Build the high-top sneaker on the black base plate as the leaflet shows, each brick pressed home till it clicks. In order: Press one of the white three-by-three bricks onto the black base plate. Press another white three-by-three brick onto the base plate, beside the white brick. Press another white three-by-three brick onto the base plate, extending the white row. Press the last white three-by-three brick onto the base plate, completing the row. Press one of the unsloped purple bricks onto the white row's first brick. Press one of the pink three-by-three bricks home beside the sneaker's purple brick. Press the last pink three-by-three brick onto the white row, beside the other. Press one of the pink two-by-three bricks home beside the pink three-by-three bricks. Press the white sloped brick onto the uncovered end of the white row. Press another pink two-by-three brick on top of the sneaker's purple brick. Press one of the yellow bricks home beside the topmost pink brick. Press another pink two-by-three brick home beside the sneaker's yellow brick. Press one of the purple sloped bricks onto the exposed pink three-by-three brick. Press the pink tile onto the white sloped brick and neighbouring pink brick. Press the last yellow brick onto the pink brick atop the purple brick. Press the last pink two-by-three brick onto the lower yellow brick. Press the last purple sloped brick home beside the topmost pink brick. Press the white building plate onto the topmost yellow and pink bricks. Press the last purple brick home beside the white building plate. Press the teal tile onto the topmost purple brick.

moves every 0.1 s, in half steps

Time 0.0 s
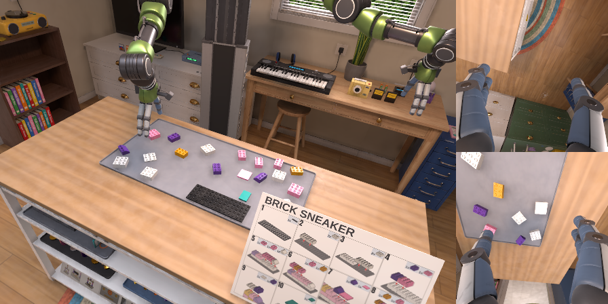C536 R443637474500600500482500402126t500425646i512574647m488574647e440552533 L675611494500600500518500598126t500575645i512426647m488426647e611546536

R496498446486500500500t500501500i500499500m500499500e504422472 L502504492t500499500i500501500m500501500
R494528438478498500500t500509500i500491500m500491500e502440480 L500508486498504498500t500491500i500509500m500509500
R491544406462492498500t500512500i500488500m500488500e500492498 L498514478494508496500t500488500i500512500m500512500
R490614458472484494500t500511500i500489500m500489500e498602546 L488524466490516496500t500489500i500511500m500511500
R483568432460466490500t500510499i500490499m500490499e492624562 L466536456488528500500t500489500i500511500m500511500
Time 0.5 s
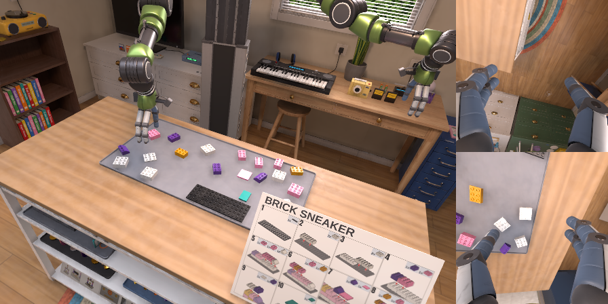C536 R442645466502598482487483402107t500437646i512561647m488561647e439554534 L673613491501600496524503597108t500563646i512438647m488438647e610551536

R475522424454448490500t500511500i500489500m500489500e489622568 L438548448490542504500t500489500i500511500m500511500
R469482420450434492500t500511500i500489500m500489500 L414558447490552506500t500489500i500511500m500511500
R466496464458424496500t500504500i500499500m500499500 L398562449490560508500t500489500i500510500m500510500
R464510502466420500500t500507500i500494500m500494500 L390560459492562506500t500496500i500503500m500503500
R462510524470418504500t500503500i500497500m500497500 L386554469492564506500t500487500i500510500m500510500
